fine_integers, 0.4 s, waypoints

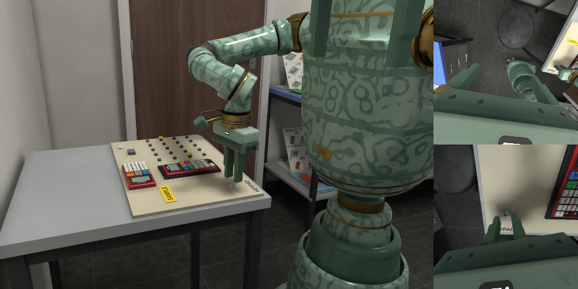R 399 -15 43, 0 0 -100, 25 -97 0, 24. L 431 345 350, 0 0 -100, 0 -100 0, 110. Base. Camera 720 652 372, -36 -87 -33, -93 38 2
39935,-1486,4272,31121,3925,-3,2400,43136,34491,34955,31415,16,-39,11000,0,0,0

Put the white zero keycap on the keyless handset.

39972,-1329,4155,31146,3974,-46,2400,43124,34443,34961,31409,16,-39,11000,-1,12,2
